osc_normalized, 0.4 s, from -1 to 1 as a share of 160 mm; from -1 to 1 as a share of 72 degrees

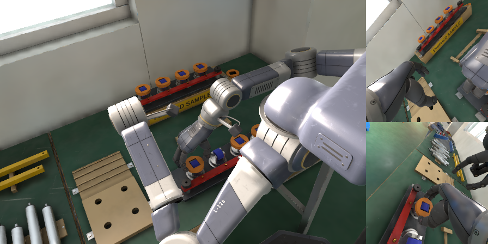R 340 282 69, -1 0 -100, 13 99 0, 52, tips 15 13 124, 24 79 125, 6 80 125, -9 41 57, -21 41 52. L 423 399 153, 0 0 -100, -96 27 0, 66, tips 15 -6 125, 24 -87 126, 6 -88 125, -10 -40 66, -22 -39 60. Base. Camera -158 553 760, 66 -33 -68, -51 -86 -8

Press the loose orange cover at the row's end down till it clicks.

[0.000, 0.001, 0.041, 0.000, 0.000, -0.007, -0.25, -0.004, -0.100, 0.007, 0.004, 0.063, 0.004, 0.000, 0.063, 0.006, 0.000, 0.000, 0.000, -0.002, -0.007, 0.006, 0.000, 0.000, 0.000, 0.000, 0.000, 0.000, -0.38, 0.000, 0.000, 0.000, 0.000, 0.000, 0.000, 0.000, 0.000, 0.000, 0.000, 0.000, 0.000, 0.000, 0.000, 0.000, 0.000, 0.000, 0.000]
